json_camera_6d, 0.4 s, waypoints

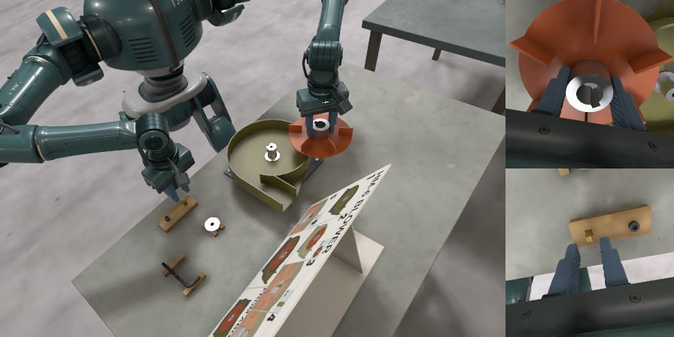R -181 59 839, 10 63 77, -64 63 -44, 25. L 171 -99 856, 11 64 76, -98 21 -4, 45. Base. Camera 728, -10 -64 -76
{"right": {"position": [-0.181, 0.059, 0.839], "rotation": [0.766, 0.446, -0.464, -0.636, 0.632, -0.442], "gripper": 0.025}, "left": {"position": [0.171, -0.099, 0.856], "rotation": [0.183, 0.738, -0.650, -0.977, 0.208, -0.038], "gripper": 0.045}, "base": [0.000, 0.000, 0.000]}

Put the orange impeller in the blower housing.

{"right": {"position": [-0.182, 0.058, 0.840], "rotation": [0.764, 0.447, -0.465, -0.638, 0.631, -0.442], "gripper": 0.025}, "left": {"position": [0.062, -0.081, 0.857], "rotation": [0.199, 0.733, -0.651, -0.975, 0.215, -0.055], "gripper": 0.035}, "base": [0.000, 0.000, 0.000]}
